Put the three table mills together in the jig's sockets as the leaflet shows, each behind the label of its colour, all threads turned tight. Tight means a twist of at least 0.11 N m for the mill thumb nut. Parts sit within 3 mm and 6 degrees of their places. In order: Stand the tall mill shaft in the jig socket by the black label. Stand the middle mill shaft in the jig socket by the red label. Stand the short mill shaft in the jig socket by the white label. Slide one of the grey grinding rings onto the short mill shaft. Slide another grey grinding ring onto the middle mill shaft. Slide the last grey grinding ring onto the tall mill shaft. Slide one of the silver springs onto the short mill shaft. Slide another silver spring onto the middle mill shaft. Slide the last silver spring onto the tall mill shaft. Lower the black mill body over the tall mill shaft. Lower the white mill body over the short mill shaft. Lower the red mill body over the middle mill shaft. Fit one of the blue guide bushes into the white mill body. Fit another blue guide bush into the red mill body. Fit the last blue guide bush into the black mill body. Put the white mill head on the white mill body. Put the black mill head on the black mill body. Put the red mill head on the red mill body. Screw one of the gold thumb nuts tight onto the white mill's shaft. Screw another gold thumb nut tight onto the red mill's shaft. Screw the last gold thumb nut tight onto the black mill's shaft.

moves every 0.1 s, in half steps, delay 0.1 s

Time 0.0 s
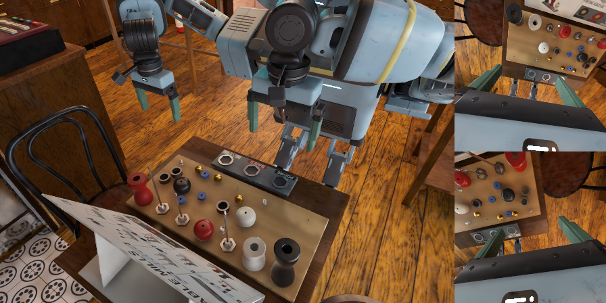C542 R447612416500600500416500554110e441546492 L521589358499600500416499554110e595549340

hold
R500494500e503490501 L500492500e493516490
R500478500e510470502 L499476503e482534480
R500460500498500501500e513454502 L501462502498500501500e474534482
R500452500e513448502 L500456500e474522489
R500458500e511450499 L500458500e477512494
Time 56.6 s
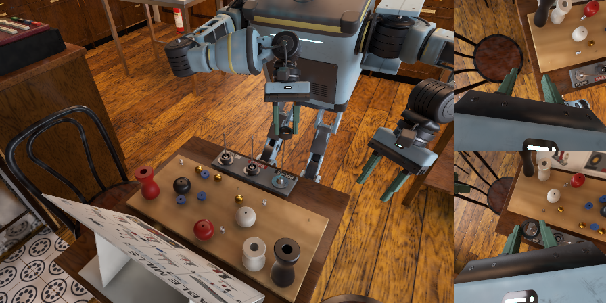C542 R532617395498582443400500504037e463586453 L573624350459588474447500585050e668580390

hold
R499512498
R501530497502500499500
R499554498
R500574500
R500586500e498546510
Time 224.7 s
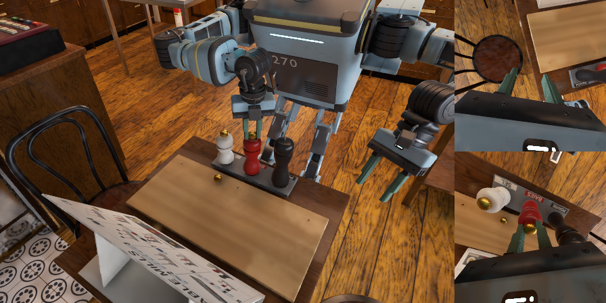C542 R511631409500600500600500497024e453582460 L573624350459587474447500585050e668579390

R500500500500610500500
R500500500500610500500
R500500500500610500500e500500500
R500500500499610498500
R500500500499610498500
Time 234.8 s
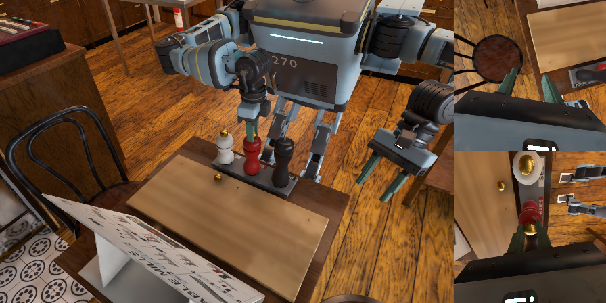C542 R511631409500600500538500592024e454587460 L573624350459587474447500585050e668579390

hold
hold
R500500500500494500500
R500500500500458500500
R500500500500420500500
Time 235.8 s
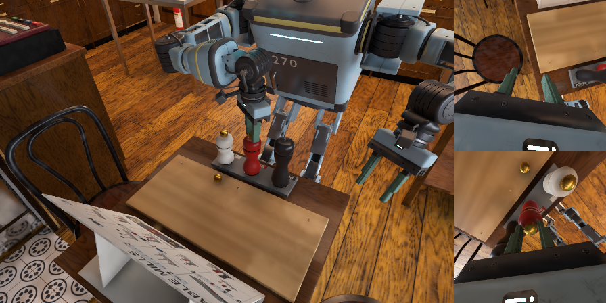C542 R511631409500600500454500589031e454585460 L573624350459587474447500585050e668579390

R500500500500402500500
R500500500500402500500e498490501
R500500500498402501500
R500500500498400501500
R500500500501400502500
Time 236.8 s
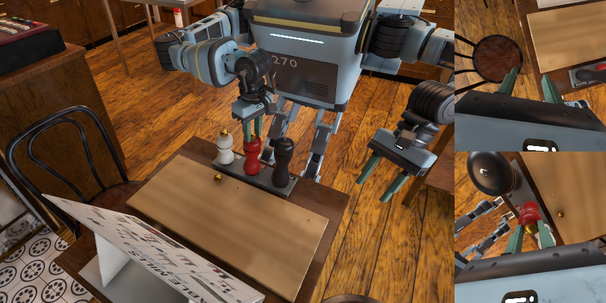C542 R511631409500600500430500429031e453584460 L573624350459587474447500585050e668579390

R500500500499400503500e498492501
R500500500499402503500
R500500500500408500500
R500500500500442500500
R499500498500480500500
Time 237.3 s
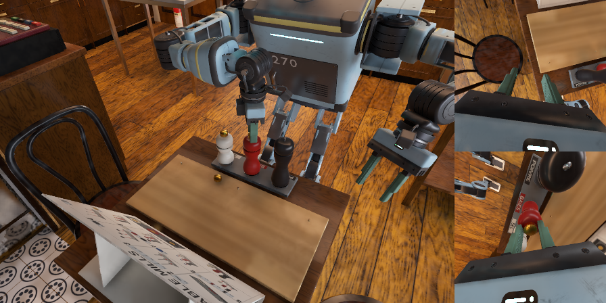C542 R511631409500600500514500401031e454583460 L573624350459587474447500585050e668579390

R500500500
R500500500500500500478
R500500500
hold
hold
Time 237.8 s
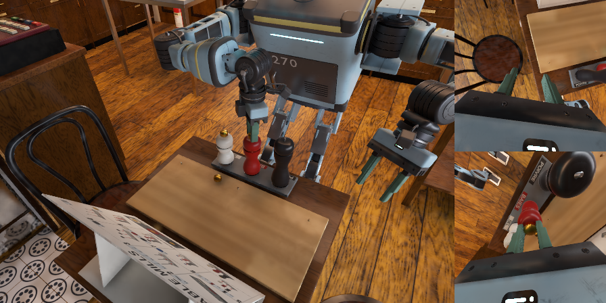C542 R511631409500600500523500403024e454583460 L573624350459587474447500585050e668579390

R500500500500508500500
R500500500500546500500
R500500500500586500500e498498501
R500500500500604500500
R500500500499608498500
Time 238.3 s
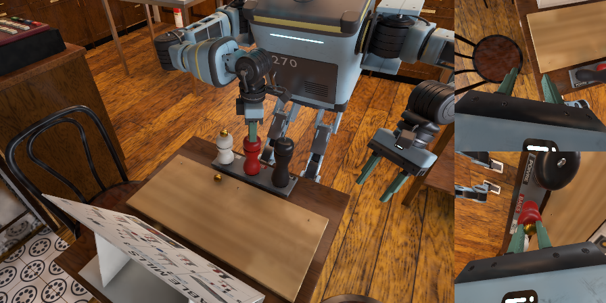C542 R511631409500600500489500401024e454583460 L573624350459587474447500585050e668579390

R500500500499608498500e500502500
R500500500499608498500
R500500500500608500500
R500500500502606499500
R500500500501606497500e500500500
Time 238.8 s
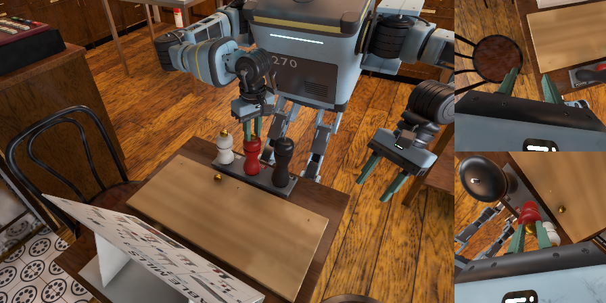C542 R511631409499600499410499457024e454584460 L573624350459587474447500585050e668579390

R500500500499608498500
R500500500499608498500
R502500499499608498500
R502500499499608498500e500502500
R502500499499608498500
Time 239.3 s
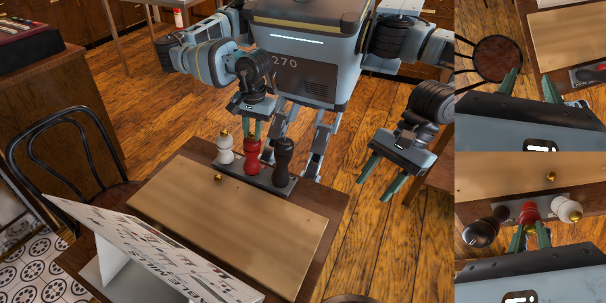C542 R511631409499600500422499562024e454585460 L573624350459587474447500585050e668579390

R500500500499610498500
R500500500499602498500
R500500500497566499500
hold
hold
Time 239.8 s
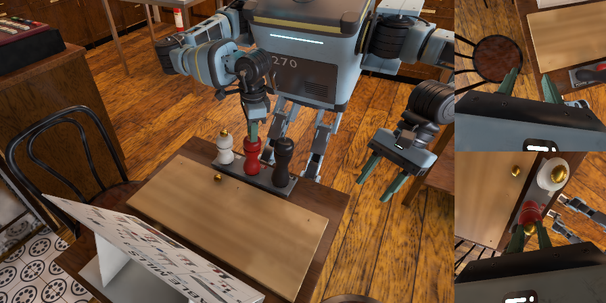C542 R511631409500600500487500599024e454587460 L573624350459587474447500585050e668579390

hold
R500500500500502500511
hold
hold
hold
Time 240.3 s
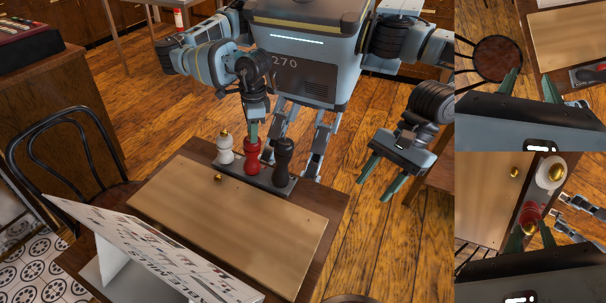C542 R511631409500600499490501599035e454587460 L573624350459587474447500585050e668579390

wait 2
R500484500e503482496
R497468499500496500500
R486460496500488500500
R476464493500478500500
R468484490502470499500
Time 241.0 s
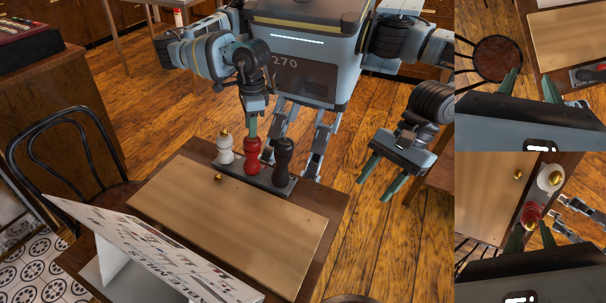C542 R509623408500600499481501598035e453582460 L573624350459587474447500585050e668579390

R462506489502464499503
R461522487500464500500
R461528487498464501500
R460534489500462500500
R459538488501464502500
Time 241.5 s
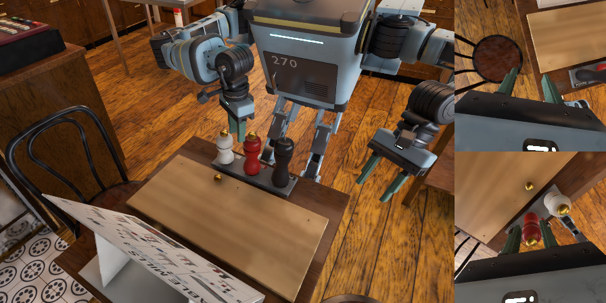C542 R499628406501600500452501588038e450584463 L573624350459587474447500585050e668579390

R461544487501464502500
R462548489500464500500
R460558489500464500500e490520515
R462568489500464500500e493522513
R467580488498470501500e497532511
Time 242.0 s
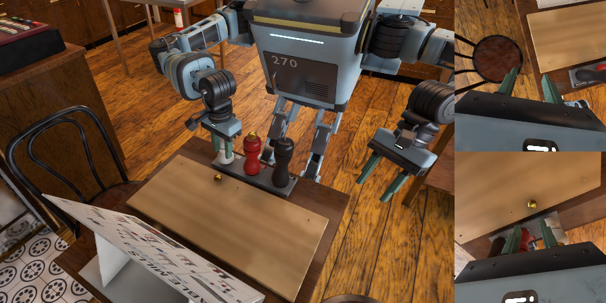C542 R488642402500600501425500566038e447590467 L573624350459587474447500585050e668579390

R476588493498476501503e500540509
R486572496500486500500e503534505
R495546498e504522503
R500522500
R500506500
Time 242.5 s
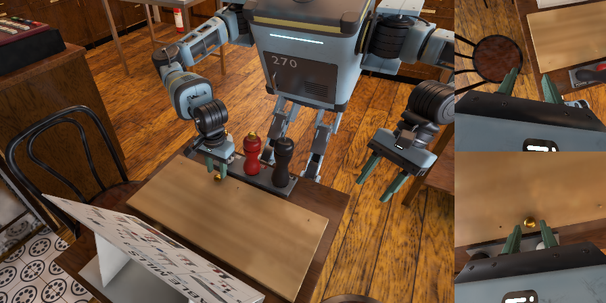C542 R484660401500600501416500554038e447598469 L573624350459587474447500585050e668579390

hold
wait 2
R500500500500498500500
hold
hold
R500510500
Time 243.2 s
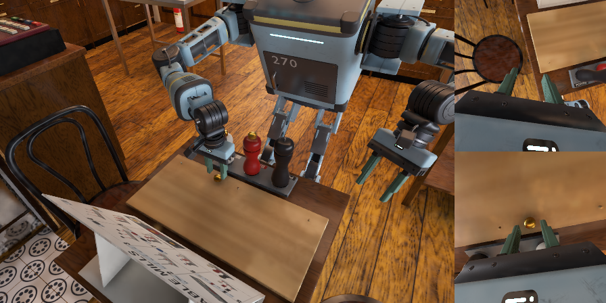C542 R484660401500600500415500553041e447598469 L573624350459587474447500585050e668579390

R500522500
R500530500
R500526500
R500516500
hold
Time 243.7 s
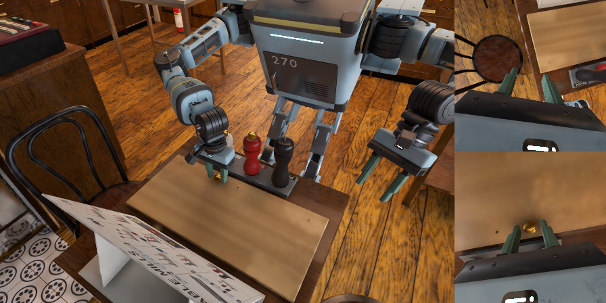C542 R484665401500600500415500553041e448601469 L573624350459587474447500585050e668579390

hold
R500500500500500500460
hold
hold
hold
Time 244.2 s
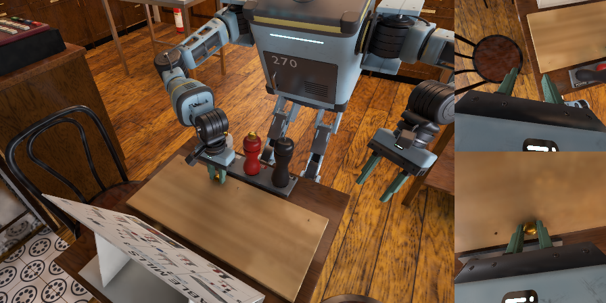C542 R484666401500600500415500553025e448601469 L573624350459587474447500585050e668579390

hold
hold
R500484500
R500466500
R502442499
R502424499500496500500e493460495
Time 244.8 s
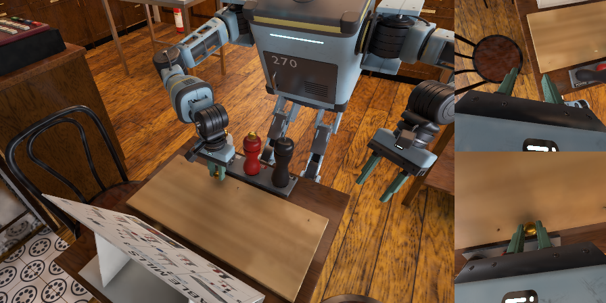C542 R484661401500600500415500553024e448600469 L573624350459587474447500585050e668579390

R508418498500478500500e494454494
R515424499500458500500e500458491
R524434498500438500500e506462486
R530442497502422499500
R535450497502412499500
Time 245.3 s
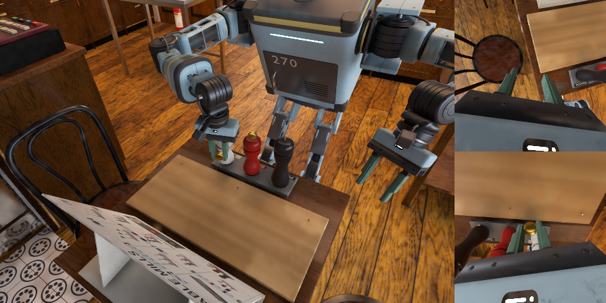C542 R488641401500600500402500518024e447589467 L573625350459587474447500585050e668579390

R537456496500406500500
R537464496500404500500
R537470496500404500500e517476482
R538472495500404500500
R538472495500404500500
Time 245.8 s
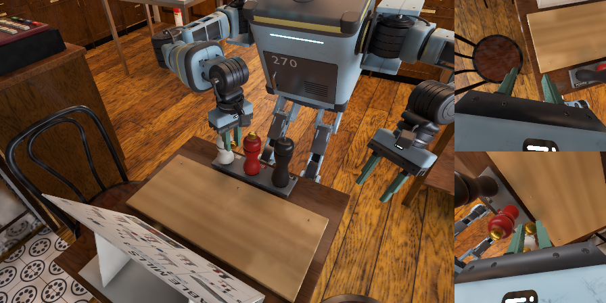C542 R498630399500600500424500435024e451583462 L573624350459587474447500585050e668579390

R537476496500404500500
R535478497498406501500e522484481
R537480496500404500500e521482484
R537480496500404500500e523486483
R537482496500404500500e523490483
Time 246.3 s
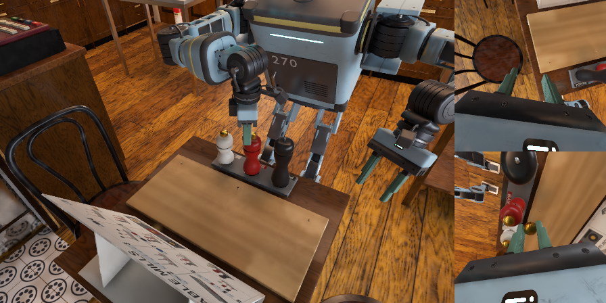C542 R508624398500600501505501400024e457578457 L573624350459587474447500585050e668579390

R537484496500404500500e525492482
R537484496500404500500e524492485
R537484496499404498500e524490485
R537486496499404498500
R537488496500404500500
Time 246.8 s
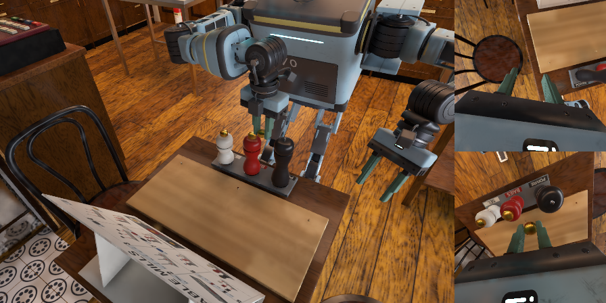C542 R518620397500600500582500443024e464576452 L573624350459587474447500585050e668579390

R537486496498404501500
R535488497500404500500
R535488497500408500500e524486489
R532490496500416500500
R528492497500428500500
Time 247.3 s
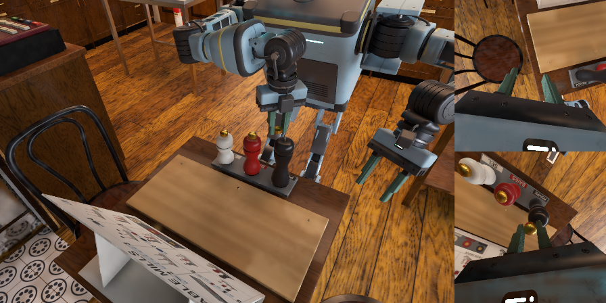C542 R528616396500600500596500528024e471574448 L573624350459587474447500585050e668579390

R521494498500442500500
R513494500500462500500
R507496501500478500500
R504498500500490500500
R502500499500496500500
